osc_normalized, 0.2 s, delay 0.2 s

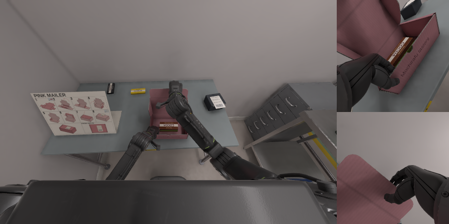R 564 -21 295, 57 0 -82, 82 0 57, 28, tips 13 18 104, 18 58 105, 4 57 106, -10 59 102, -23 53 92. L 398 76 65, 7 -2 -100, -94 33 -7, 7, tips 12 -28 104, 18 -47 105, 3 -47 105, -11 -43 103, -23 -46 92. Base. Head 0 56. Camera 124 0 736, 56 0 -83, 0 -100 0

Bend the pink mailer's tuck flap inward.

[0.000, 0.000, 0.000, 0.000, 0.000, 0.000, 0.71, 0.000, 0.019, 0.000, 0.000, -0.019, 0.000, 0.000, -0.023, 0.000, 0.000, -0.020, 0.000, 0.000, -0.019, 0.000, 0.000, 0.000, 0.000, 0.000, 0.000, 0.000, 1.00, 0.004, -0.010, -0.005, 0.000, -0.007, 0.001, 0.000, -0.008, -0.002, 0.000, 0.010, 0.000, 0.001, 0.017, -0.002, 0.000, 0.000, 0.000, 0.000, 0.000]
